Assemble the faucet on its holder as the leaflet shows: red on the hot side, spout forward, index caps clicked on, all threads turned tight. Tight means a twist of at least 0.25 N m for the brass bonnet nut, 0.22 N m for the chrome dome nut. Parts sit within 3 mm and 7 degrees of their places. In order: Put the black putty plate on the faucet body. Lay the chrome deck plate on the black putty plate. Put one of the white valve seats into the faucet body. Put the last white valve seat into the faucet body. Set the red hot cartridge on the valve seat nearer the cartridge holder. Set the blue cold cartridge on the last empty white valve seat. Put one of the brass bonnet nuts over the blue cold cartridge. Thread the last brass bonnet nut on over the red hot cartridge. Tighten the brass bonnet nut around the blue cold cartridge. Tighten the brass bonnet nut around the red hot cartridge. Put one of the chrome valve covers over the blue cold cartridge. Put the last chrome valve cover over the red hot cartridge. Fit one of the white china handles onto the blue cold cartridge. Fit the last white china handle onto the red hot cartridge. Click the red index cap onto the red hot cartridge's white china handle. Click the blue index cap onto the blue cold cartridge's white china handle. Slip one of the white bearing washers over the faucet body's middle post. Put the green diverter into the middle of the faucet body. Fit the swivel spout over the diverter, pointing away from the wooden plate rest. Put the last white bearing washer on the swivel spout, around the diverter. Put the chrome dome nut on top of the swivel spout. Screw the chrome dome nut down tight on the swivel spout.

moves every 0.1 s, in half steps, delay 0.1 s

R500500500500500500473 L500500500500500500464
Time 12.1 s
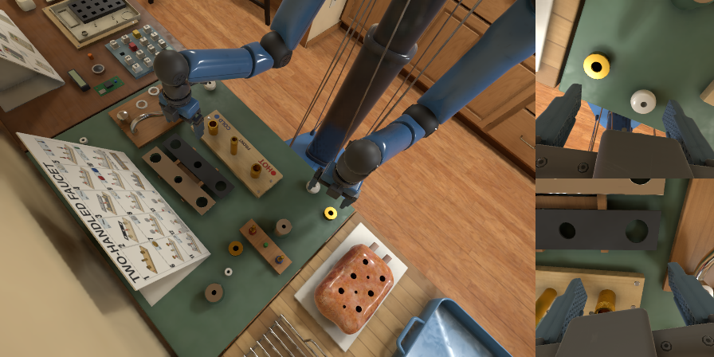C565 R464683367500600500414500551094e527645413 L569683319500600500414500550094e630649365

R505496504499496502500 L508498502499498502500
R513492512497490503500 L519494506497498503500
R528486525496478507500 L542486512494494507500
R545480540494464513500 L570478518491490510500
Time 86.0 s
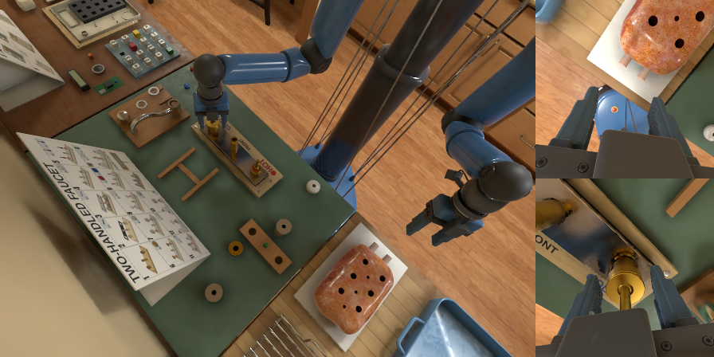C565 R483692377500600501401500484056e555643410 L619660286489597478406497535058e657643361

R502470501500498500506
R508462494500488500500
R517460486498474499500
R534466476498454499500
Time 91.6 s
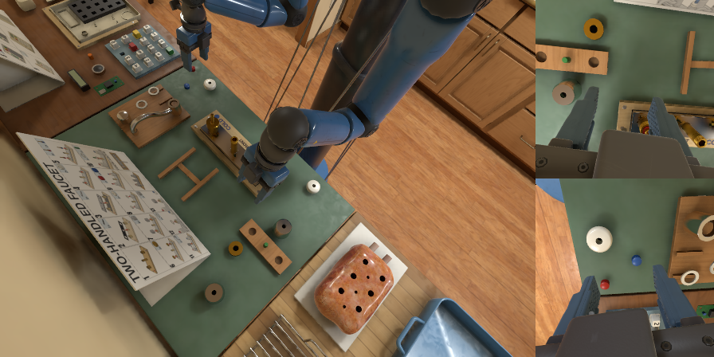C565 R467676424494600498440495420062e539642456 L512662310480597487436497577058e581643357

L484570433510494486500
L482584424511494484500
L481588420511494482500
L484582425511494484500
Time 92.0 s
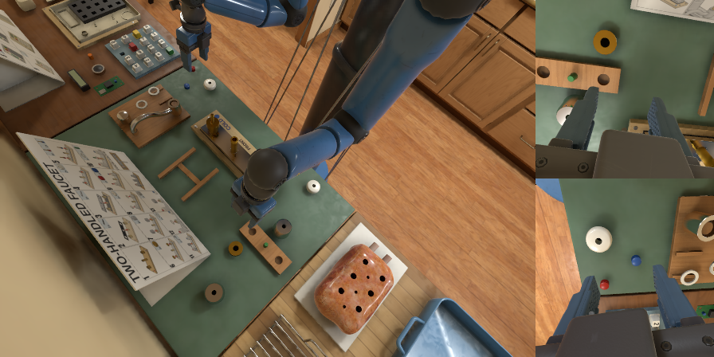C565 R467676424495600498440495420062e539642456 L509679295491599494433498574058e570643347

L489570437508496488500
L493554460505496491500
L496540484
L499520496
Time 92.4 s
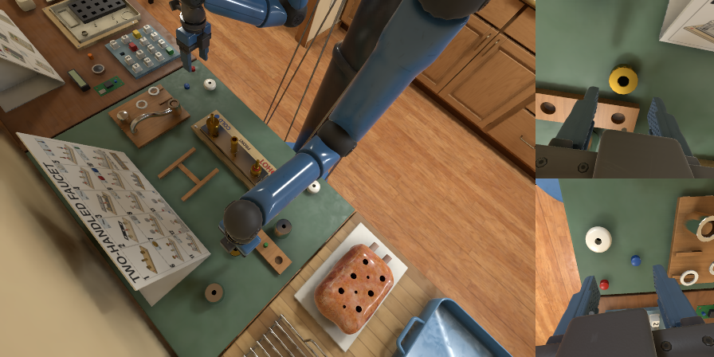C565 R467676423495600498440495420062e539642456 L506693283500600501430500572058e563641340

L502504501
hold
L500500500
L498502499
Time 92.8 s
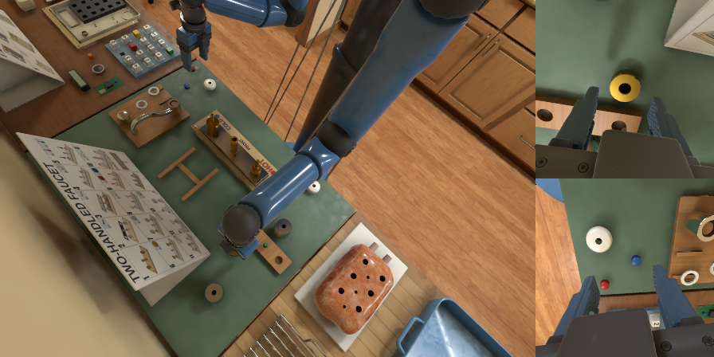C565 R467676424495600498440495420062e539642456 L507694283500600500430500571058e563641340

L498510499
L498520499
L498534499
L498542499
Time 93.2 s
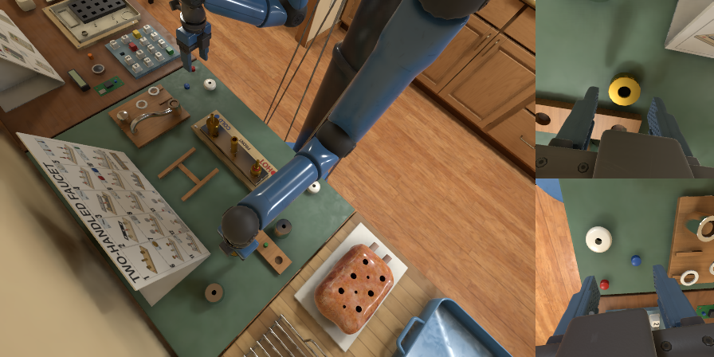C565 R467676424495600498440495420062e539642456 L506698283500600500430500571058e563641340

L500534500
L500522500
L500510500
L500502500
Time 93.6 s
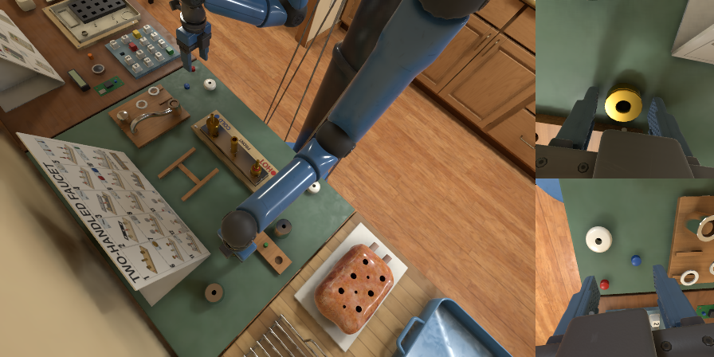C565 R467676424495600498440495420062e539642456 L506705283500600500430500572058e563641340

hold
L500500500501500498471
hold
hold
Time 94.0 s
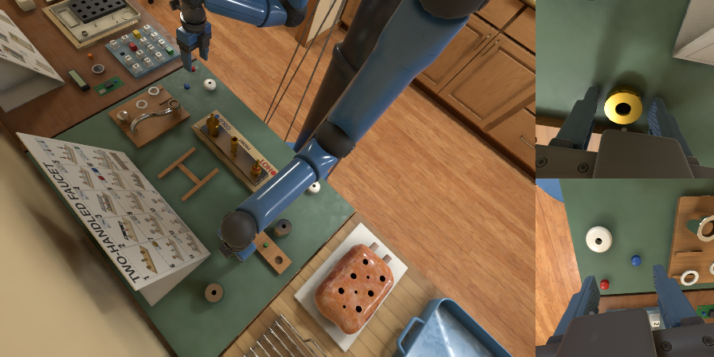C565 R467676424495600498440495420062e539642456 L506705283500600500430500572053e562641339

hold
hold
hold
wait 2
L501486502500498500500
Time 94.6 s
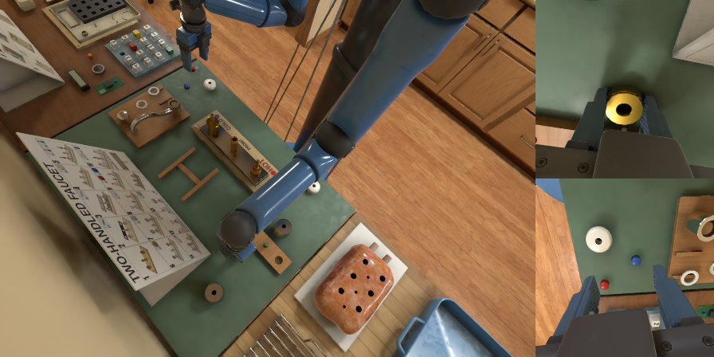C565 R467676424495600498440495420062e539642456 L506705283500600500430500572040e562641339

L502472507499490502500
L506460523499472502500
L509456542501452502500
L514458560501432502500
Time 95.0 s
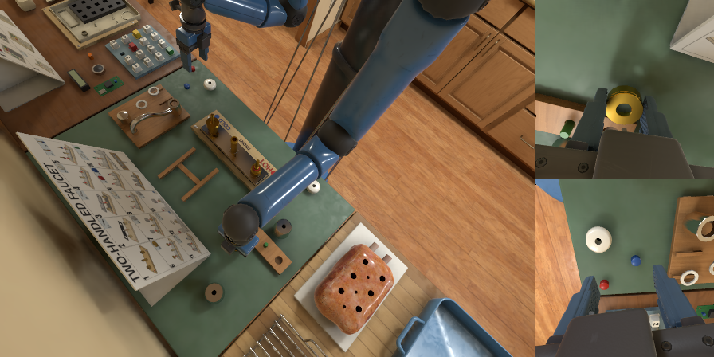C565 R467676424495600498440495420062e539642456 L507697288499600500417499555040e566642343

L517460571501420504500
L516460575501416504500
L516458575503416503500
L516458573505416504500
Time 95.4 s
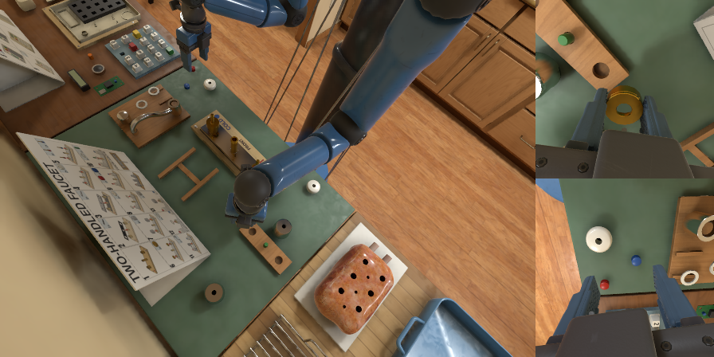C565 R467676424495600498440495420062e539642456 L511688304496600499400496496040e575643353

L516458573505416506500
L516456573505416506500
L516458573507416506500
L516462575507416506500
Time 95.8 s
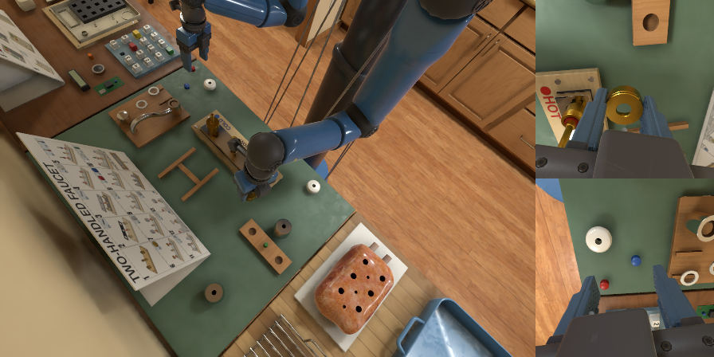C565 R467676424495600498440495420062e539642456 L514679320493600499423493437040e585643359

L515466577507418504500
L514474573508422500500
L514484567507428496500
L510496551506446495500
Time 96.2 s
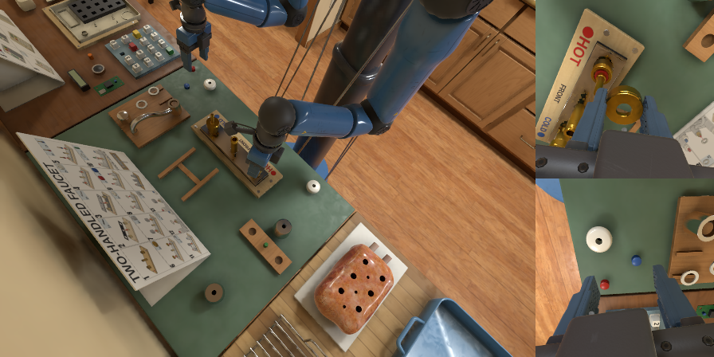C565 R467676424495600498440495420062e539642456 L518673336493600499471497404040e593642360

L506504531503464497500
L503506518503480497500
L502506509502490499500
L501506502
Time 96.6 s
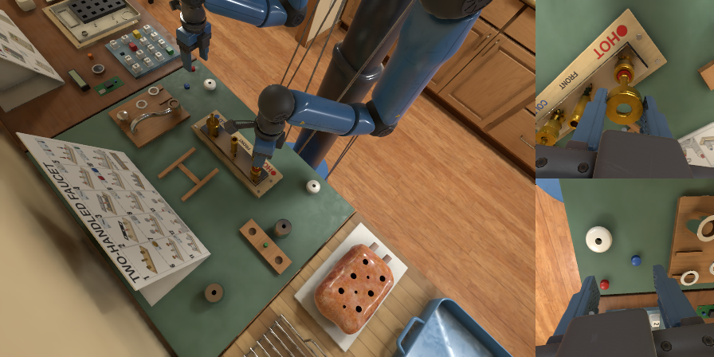C565 R467676424495600498440495420062e539642456 L519674341495600499489499401040e594642359

L500504500501498498500
hold
hold
hold
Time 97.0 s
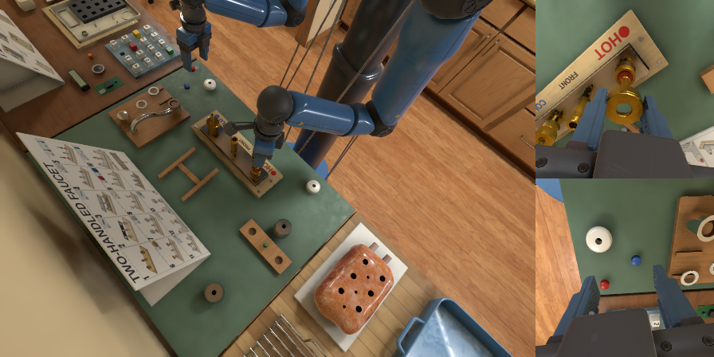C565 R467676424495600498440495420062e539642456 L519674341496600500490499400040e594642359

L502508501501500498500
L502520499502500494500
L502536499
L500546500
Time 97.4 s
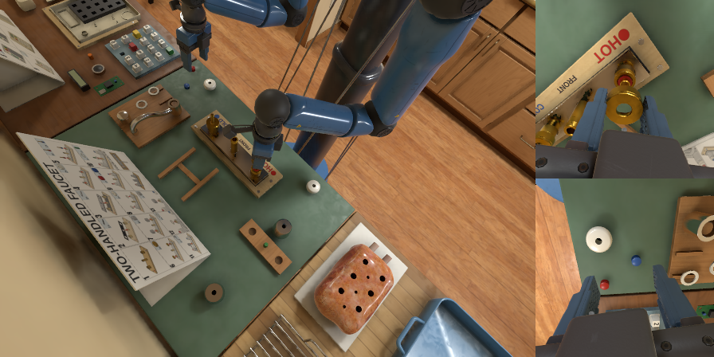C565 R467676424495600498440495420062e539642456 L519679341499600500490500400040e594642359

L502550501
L502548501
L500536500
L500520500
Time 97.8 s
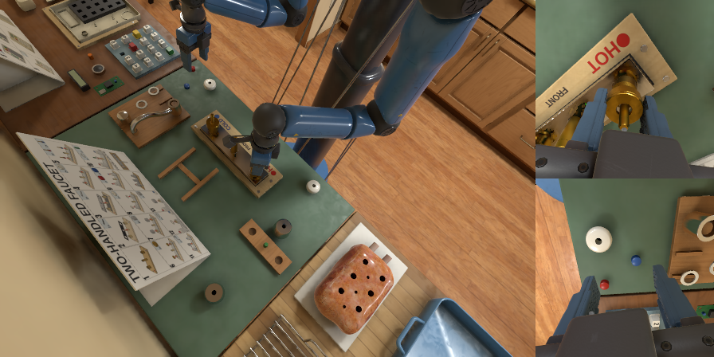C565 R467676424495600498440495420062e539642456 L519689341499600500490500400040e596642360

L500508500
hold
hold
hold
R505498489500492500494
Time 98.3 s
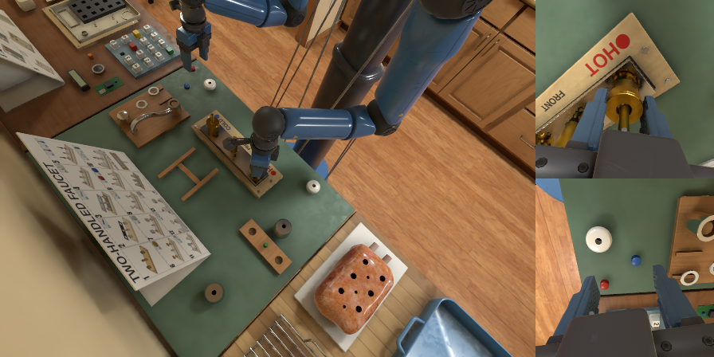C565 R467676424495600498440495420062e539642456 L519690341499600500490500400040e597641360

R509498476500480500500
R518498453500462500500
R526496432498446499500
R532496418498434499500
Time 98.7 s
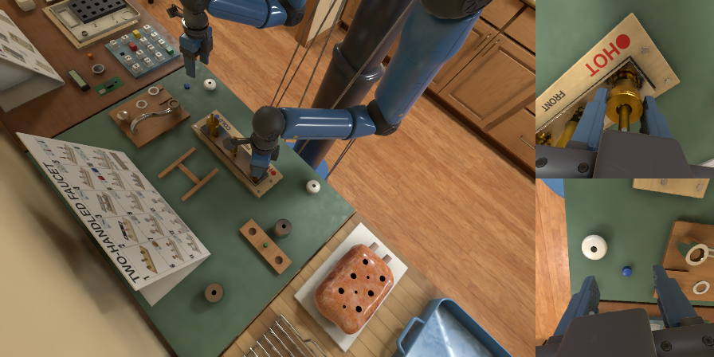C565 R470675414495600497463495407056e537643457 L519690341499600500490500400040e597641360

R534496410498426501500
R535494408497424503500
R535494408495424503500
R532498409498424501500
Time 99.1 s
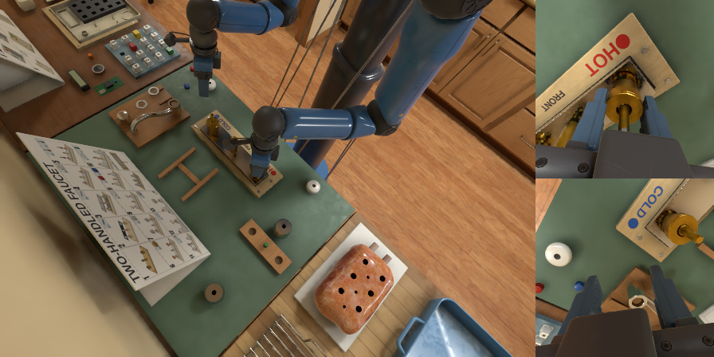C565 R478674394496600493519494402056e530643454 L519690341499600500490500400040e597641360

R529506415502426501500
R524520430509438498500
R516530451511452497500
R508532473509468498500
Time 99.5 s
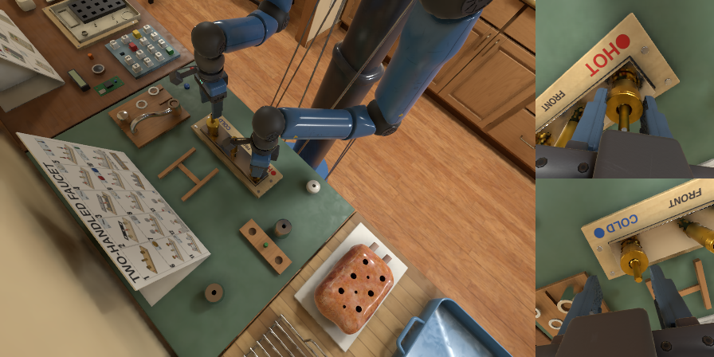C565 R483678379499600498562499421056e524643445 L519690341499600500490500400040e597641360

R503528488504484499500
R503516497501494498500
hold
R499500502500500500500
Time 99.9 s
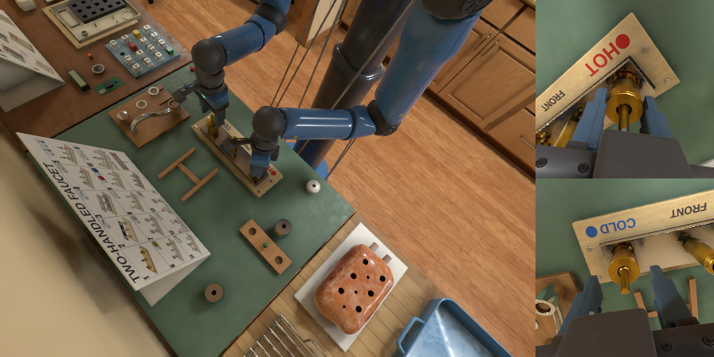C565 R484682377500600500567500426056e523643444 L519690341499600500490500400040e597641360

hold
R500504500
R498520499
R498536499
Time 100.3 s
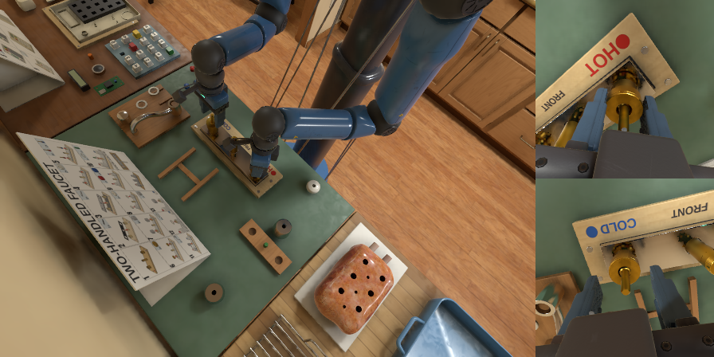C565 R483684377500600500568500426056e523643444 L519690341499600500490500400040e597641360

R500540500
R500536500
R500520500
hold
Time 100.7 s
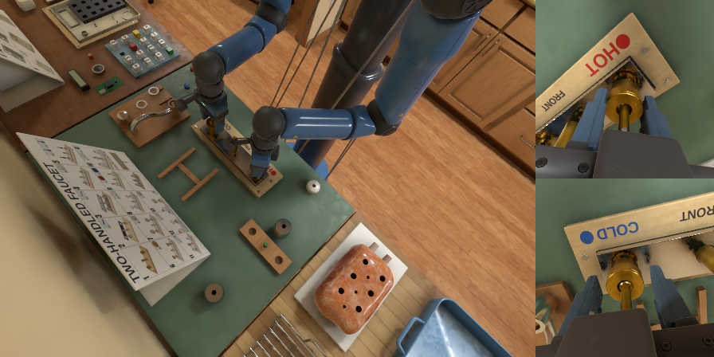C565 R483691377500600500567500426056e524643445 L519690341499600500490500400040e597641360

hold
R500500500500500500472
hold
hold
hold
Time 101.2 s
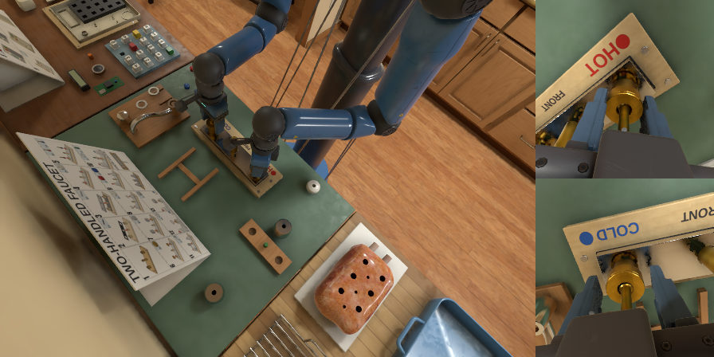C565 R483692377500600500567500426056e524643445 L519690341499600500490500400040e597641360

hold
hold
hold
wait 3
R500500500500550500500 L499504502
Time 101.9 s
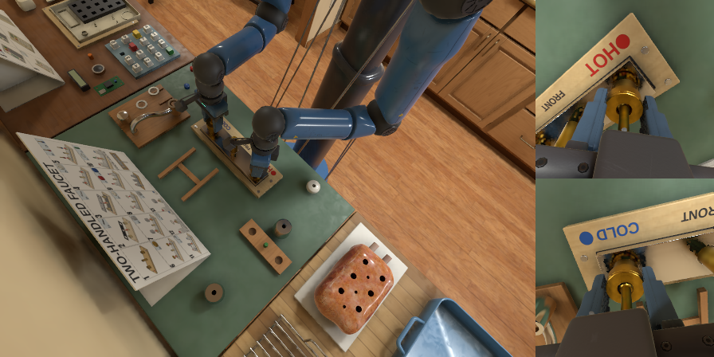C565 R483692377500600500567500426040e524643445 L519690341499600500490500400040e597641360

R500500500500600500500 L499508502500508500500
R500502500500616500500 L500506500500550500500
R500502500500616500500 L500502500501592498500
R500502500500616500500 L500502500501612498500
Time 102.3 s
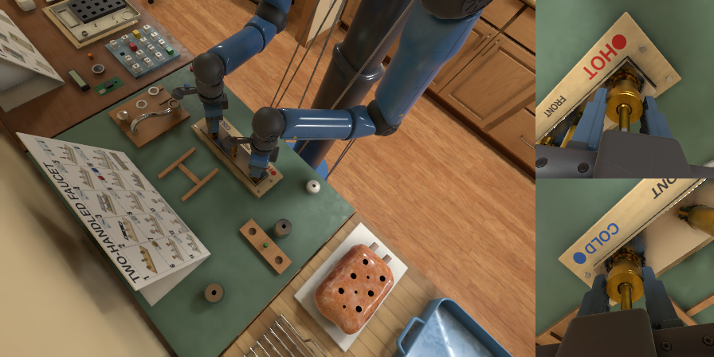C565 R483692377500600500504500400040e524643445 L519691341499600500465500406040e596642360

R500502500500616500500 L500502500500616500500
R500502500500616500500 L500502500500616500500
R500502500500616500500 L500502500500616500500
R500502500500616500500 L500502500500616500500
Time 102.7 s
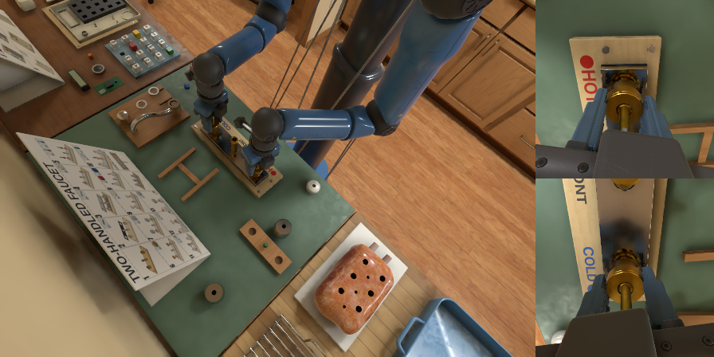C565 R483692377500600500425500433040e524643446 L519691341500600501406500466040e596642360

R500502500500616500500 L500502500501616498500
R500502500500618500500 L498502499501618498500
R500502500500618500500 L498502499500618500500
R500502500500616500500 L500502500500616500500
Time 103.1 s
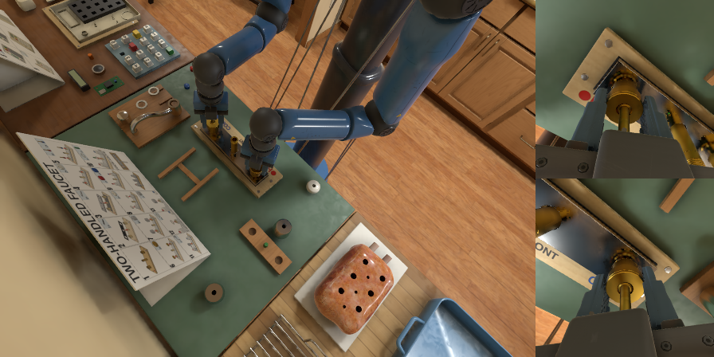C565 R483692377500600500401500516040e524643446 L519691341501600501414500551040e595642359

R500502500500616500500 L499502502500616500500
R500502500500616500500 L499502502500616500500
R500502500500616500500 L499502502500616500500
R500502500500616500500 L499502502500616500500
